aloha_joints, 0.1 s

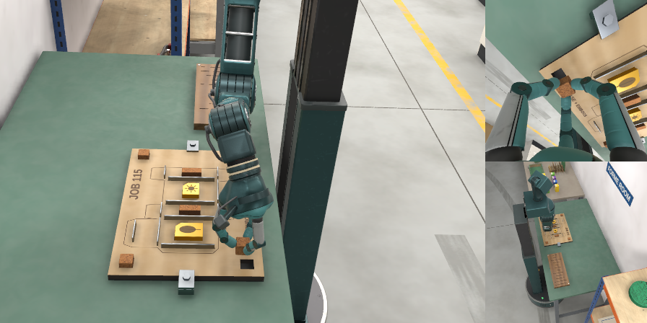R joints -85 21 94 21 -82 149, 84 468 70, 0 -1 -100, 48 -88 1, 24, tips 0 -21 152, 15 9 151, -19 11 152. Torso joints 769. Base. Camera 171 1274 853, -7 -80 -59, -100 5 6
[-1.477, 0.374, 1.649, 0.371, -1.431, 2.606, 0.16, 0.000, -0.021, 0.152, 0.015, 0.009, 0.151, -0.019, 0.011, 0.152, 0.769, 0.000, 0.000, 0.000]

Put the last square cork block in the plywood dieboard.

[-1.494, 0.388, 1.609, 0.373, -1.396, 2.602, 0.06, -0.001, -0.010, 0.147, 0.011, 0.006, 0.149, -0.008, -0.002, 0.145, 0.769, 0.000, 0.000, 0.000]
